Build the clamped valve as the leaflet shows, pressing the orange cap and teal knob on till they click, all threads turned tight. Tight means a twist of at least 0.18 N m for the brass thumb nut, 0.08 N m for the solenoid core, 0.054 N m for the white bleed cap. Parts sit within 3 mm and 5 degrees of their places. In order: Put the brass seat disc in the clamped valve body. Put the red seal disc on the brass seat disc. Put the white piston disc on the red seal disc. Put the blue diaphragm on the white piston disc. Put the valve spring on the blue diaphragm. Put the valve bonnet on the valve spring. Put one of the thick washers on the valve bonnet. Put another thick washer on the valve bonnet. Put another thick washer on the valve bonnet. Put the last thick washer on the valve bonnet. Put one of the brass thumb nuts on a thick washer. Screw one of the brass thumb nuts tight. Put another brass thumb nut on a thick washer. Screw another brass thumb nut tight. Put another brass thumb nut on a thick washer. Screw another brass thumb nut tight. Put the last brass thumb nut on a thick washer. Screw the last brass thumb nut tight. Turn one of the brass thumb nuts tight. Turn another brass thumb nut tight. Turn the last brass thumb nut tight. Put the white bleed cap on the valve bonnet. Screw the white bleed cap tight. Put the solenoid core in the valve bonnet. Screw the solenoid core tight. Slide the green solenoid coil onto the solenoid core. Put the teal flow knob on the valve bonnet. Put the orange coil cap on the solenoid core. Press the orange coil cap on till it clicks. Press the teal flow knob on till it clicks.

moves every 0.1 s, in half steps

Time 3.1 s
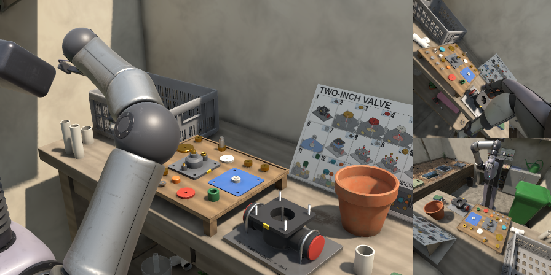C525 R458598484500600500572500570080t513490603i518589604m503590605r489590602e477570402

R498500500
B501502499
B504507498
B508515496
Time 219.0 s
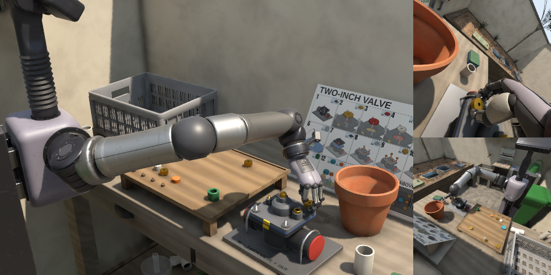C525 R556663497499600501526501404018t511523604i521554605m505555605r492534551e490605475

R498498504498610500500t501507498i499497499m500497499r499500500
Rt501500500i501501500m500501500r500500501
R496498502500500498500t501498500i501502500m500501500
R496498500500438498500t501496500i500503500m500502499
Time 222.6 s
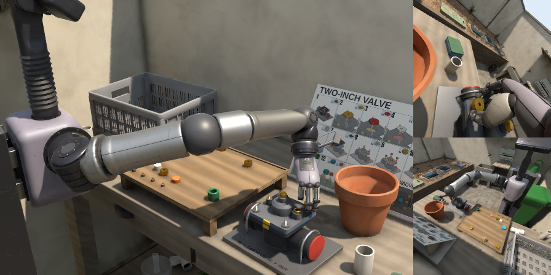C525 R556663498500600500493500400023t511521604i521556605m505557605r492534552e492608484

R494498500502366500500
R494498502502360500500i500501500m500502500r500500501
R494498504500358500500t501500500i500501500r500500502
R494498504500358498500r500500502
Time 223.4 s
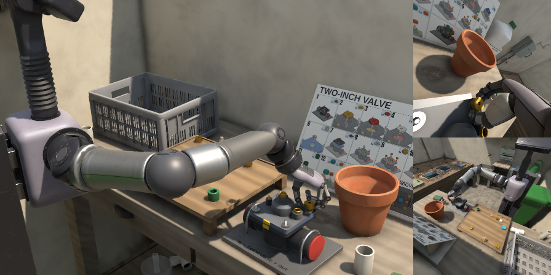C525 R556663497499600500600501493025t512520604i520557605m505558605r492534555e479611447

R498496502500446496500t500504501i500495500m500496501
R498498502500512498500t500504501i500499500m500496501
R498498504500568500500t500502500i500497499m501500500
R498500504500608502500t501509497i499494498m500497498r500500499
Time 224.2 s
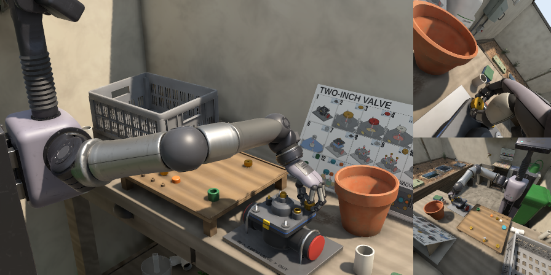C525 R556663498499600501566501425018t512524604i520555605m505555604r492534552e485605460

R500496502498642498500t502511497i498493498m500496499r500500498
R498496502498642500500t502514496i499493498m500495499r500500498
R498498502498638500500t502513496i499494498m500496498
R498498504500606500500t501505499i500498500m500498500
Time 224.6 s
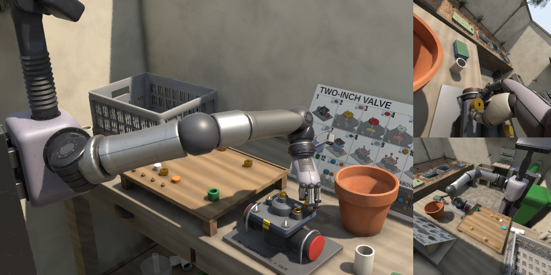C525 R556663497499600500497500400019t511523604i520554605m505555605r492534550e491606480

Rt501500500i500501500m500501500r500500501
R496496502500492498500t501498500i500502500m500502500
R496498500500432498500t501496500i500503500m500503499
R496498500500388500500
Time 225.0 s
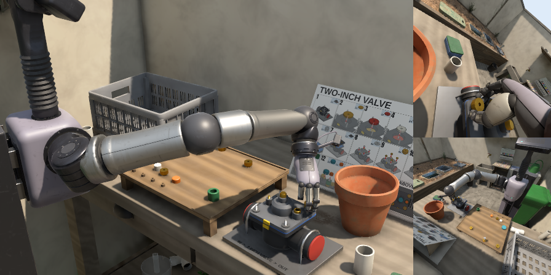C525 R556663498500600500500500400024t512520604i520557605m505558605r492534551e492608484

R494498500500368500500i500503500e465470376
R494498502500360500500m500501501r500500502
R494498504500358498500r500500503
R496498504502358498500r500500503
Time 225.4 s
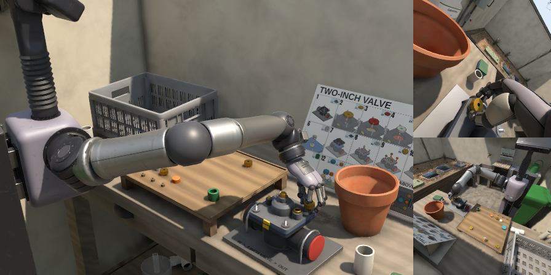C525 R556663497500600500567500426028t512519604i520560605m505559605r492534553e487604465

R496498504502358498500
R496496504500358500500t501500500m501500500r500500502
R496498502500360498500t501502500i500497500m501497500
R498496502498394496500t501505500i500495500m500495500
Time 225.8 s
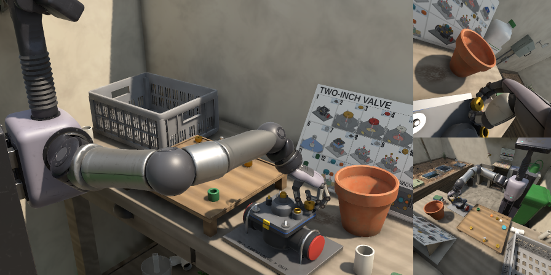C525 R555663497498600501600502491026t513520604i520558605m506558605r492534555e479610448

R498496500500440496500i500495500m500495500
R498496502500506498500t500504500i500496500m500496500
R498498504500564500500t500501500i499498499m500499499
R498498504500606502500t500508498i499495498m500495498r500500499e536460562
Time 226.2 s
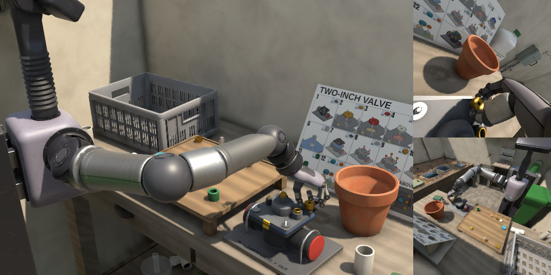C525 R556663497499600501599501490021t513522604i520556605m505556606r492534555e478611445

R498498502498628500500t501515495i499491497m499491496r500500497
R498498502498638500500t502519494i499490497m499489496
R498498502498642498500t502518494
R498496502498642498500r500500498
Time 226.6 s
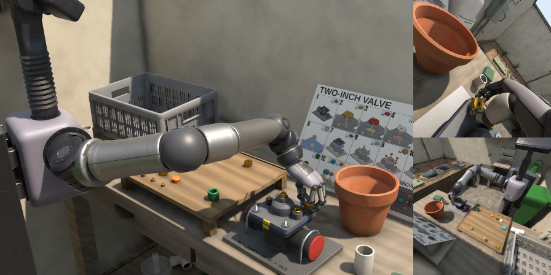C525 R556663497499600501568501426018t512524604i521554605m504554605r492534553e485605460

R498496502498642498500r500500498
R498498502498642500500t503519494r500500498
R498498502498640500500t502516495i498493498m500493497r500500498
R498498504500610500500t501507498i499497499m500497499r499500500
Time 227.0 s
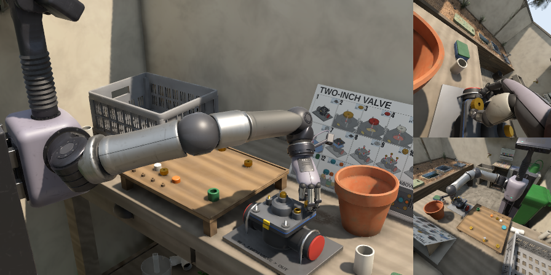C525 R556663497500600500499500400018t512523604i520554605m504554605r492534550e491606480

Rt501500500i500501500m500501500r500500501
R498496502500500500500t501498500i501502500m500502500
R496498502500438500500t501497500i500503500m500502500
R496496500500392498500t501497500m500502500
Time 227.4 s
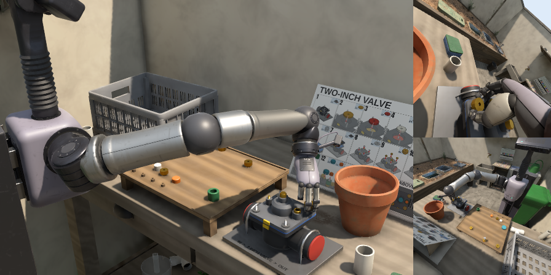C525 R556663498499600500498500400023t512521604i521557605m504557605r492534551e492608485

R496498500500370498500t500498500
R494498500500360498500i500501500m500502500r500500501e460484369
R494498504500358500500r500500502
R494498504500358500500
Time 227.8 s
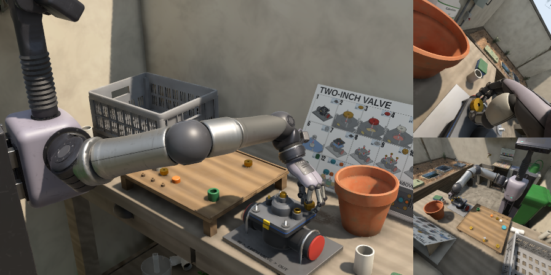C525 R556663497499600500565501424027t512519604i520558605m504559605r492534553e487604466

R496498504500358498500
R496498504500358498500i500501500m501500500r500500501
R496498502500358498500r500500502
R496496502500388498500
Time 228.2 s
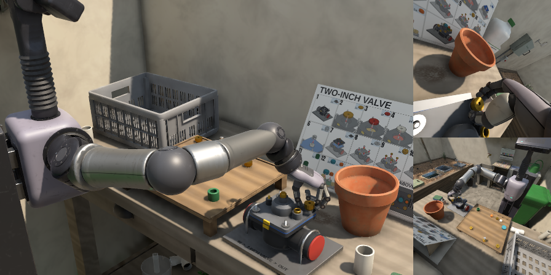C525 R555663497499600500599501490027t512519604i520559605m505559605r492534554e479609448

R498496500500430496500
hold
R500498502500488498500
hold
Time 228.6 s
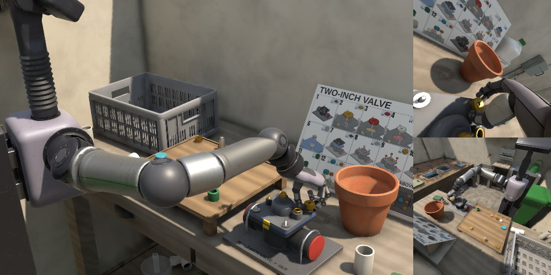C525 R556663497500600500599500511027t512519604i520559605m505559605r492534555e476613443

hold
R498498500
Rt500501500i499499500m500498500
R498498502500502500500t500504500i499496500m500495500
R498498502500504500500m500495500
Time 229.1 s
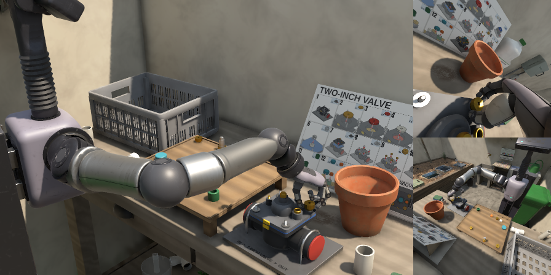C525 R556663497500600500599500512025t512520604i520558605m505557605r492534555e476613443

R498500502500532502500t500504500i500496500m500496499
R498500502500570502500t501500500i501500500m500499499
R498500502500606502500t501507498i500497499m500495498r500500499
R498498504498628500500t502515496i499493498m500492497r500500497e547454587
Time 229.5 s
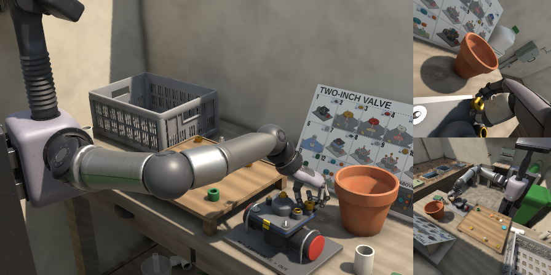C525 R556663497499600501599501484021t513522604i520556605m505556605r492534555e479610448

R498498502498638500500t502518494i498491497m499489496
R498496504498642498500
R500496502498642498500t502518494i499491498r500500498
R498496502498642498500i499492498r500500498
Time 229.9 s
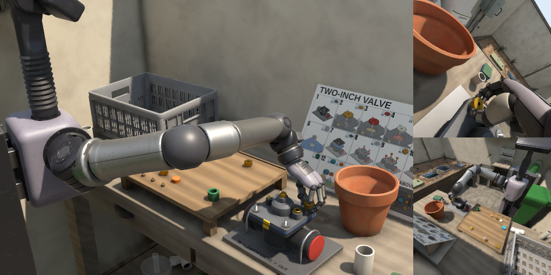C525 R556663497499600501562501421018t513523604i520555605m504554605r492534552e487604464

R498496502498642498500r500500498
R498498502498642500500t502517495i499494498m500492497r500500498
R498498504500614500500t501508498i500497499m500496499r500500499
R498498504500572500500t501500500i500501500m500501500r500500501
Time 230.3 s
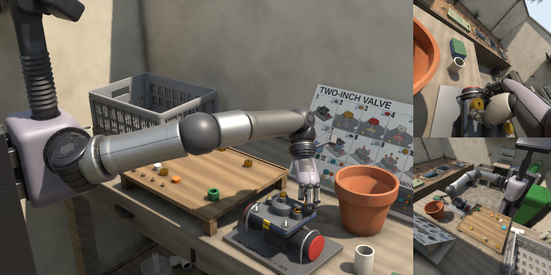C525 R556663498499600500493500400018t511523604i520555605m504554605r492534550e492608484

R498496502500506500500t501498500i500502500m500501500
R498498500500442498500t501497500i500503500m500502499
R496496500500396498500t501497500m500502500
R496498500500372498500
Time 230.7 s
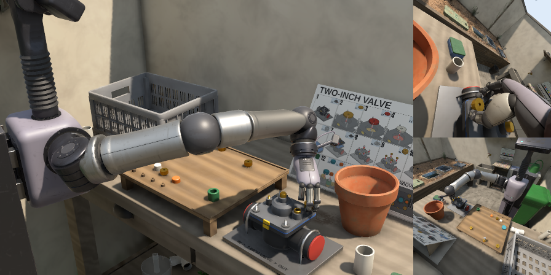C525 R556663497500600500505500400024t512520604i520558605m504557605r492534551e492606481

R494498502500362500500m500502500r500500501
R494498504500358500500
R494498504500358500500e452520371
R494498504502358500500
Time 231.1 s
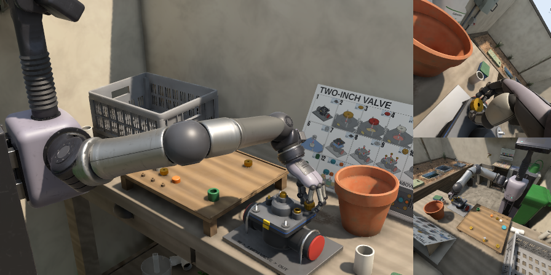C525 R556663497499600500571501430027t513519604i520558605m504559605r492534552e485604462

R496498502502358498500r500500502
R496496502500358498500m501500500r500500504
R498496502500386496500t500504500i499496500m501496500
R498496502
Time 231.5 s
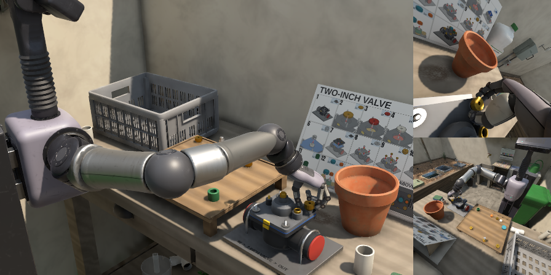C525 R555663497499600500600501496025t513520604i520558605m505558605r492534555e478611446

R498498502500492498500t500504500m500496500
R498500502500552500500t500504500i500502500m501500500
R498500504498598502500t500504499i500498499m500498499
R498500502498626500500t501511497i499493498m500494498r500500498
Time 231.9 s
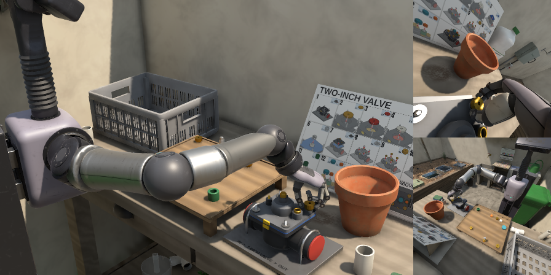C525 R555663497499600501599501486021t512523604i520557605m506557605r492534556e479610447

R500498502498638500500t502517494i499489497m499490496
R500498502498642498500m499490496r500500497
R500496502498642498500t503517495
R500496502498642498500t503518494r500500498
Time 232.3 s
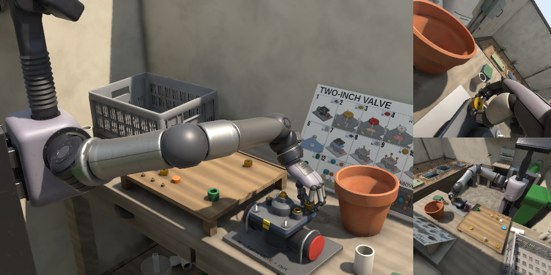C525 R556663497499600501570501429018t512524604i520555605m505554604r492534553e486603464

R500498502498642500500m500492497r500500498
R500498502498642500500r500500498
R498498504500618500500t502509498i499497499m500497499r500500499
R498498504500578498500t501500500i500501500m500500499r500500501
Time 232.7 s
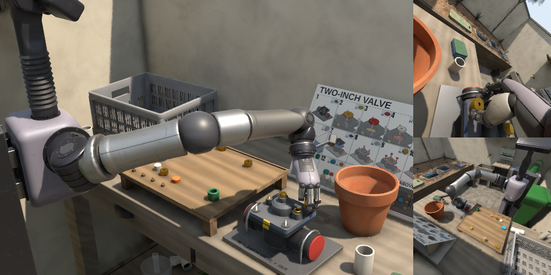C525 R556663498499600500494500400018t511523604i520554605m505555605r492534551e492607484

R498498502500514498500t501498500i500502500m500501500
R498496500500448498500t501497500i500502500m500502500
R496496500500400500500t501497500i500502500e478466402
R496496500500372500500i500501500
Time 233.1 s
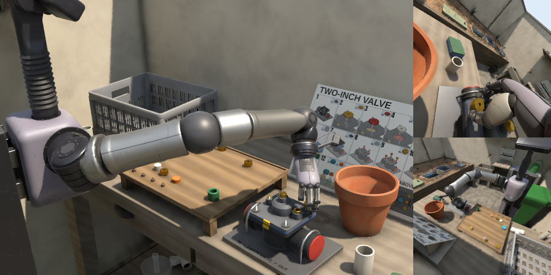C525 R556663497500600500503500400024t511521604i520557605m505557605r492534552e492606482

R494498502500362500500
R496496504502358498500
R494498504502358498500
R494498504500358498500
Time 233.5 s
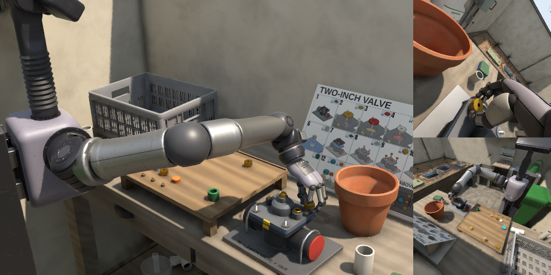C525 R556663497499600501570501428025t512519604i520558605m505557605r492534552e486604462

R494498504500358498500r500500501
R496498502500358498500i500501500m500501500r500500502
R498498502500382498500t501505501i499497501m501496501r500500503
hold
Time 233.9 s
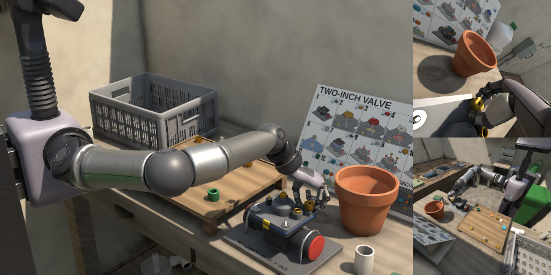C525 R556663497499600501600501494025t512520604i520558605m505557605r492534554e478611446

R498498502498486498500i500496500
R498498504500548500500t501504499i500498499m500498499
R498498504500594500500t501511496i499495498m499495497r500500499
R498498504500622500500t502517494i499492497m499492496r500500497
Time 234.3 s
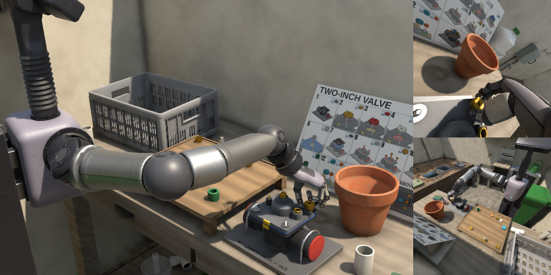C525 R556663497499600501599501487020t512523605i520556605m505556606r492534555e479610447

R498498502498636500500t502517494i499491498m499491496
R498496502498642500500t502518494m500491496e553466617
R500496502498642500500t502518494i498491497m500490496r500500498
R500498502498644500500i498491497r500500498
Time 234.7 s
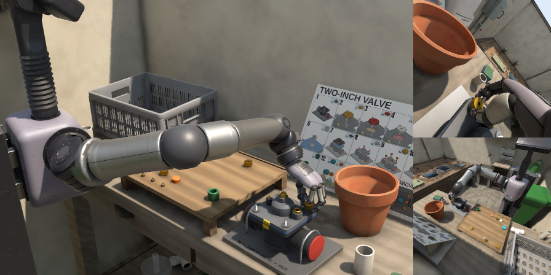C525 R556663497499600501572502431018t512524604i521555605m505555605r492534552e486603463

R500498502498642500500t503519494m500491497r500500498
R498496502498642500500
R498498504498620500500t502510497i499496499m500496498
R496498504498582500500t501500500i500501500m500499500r500500501
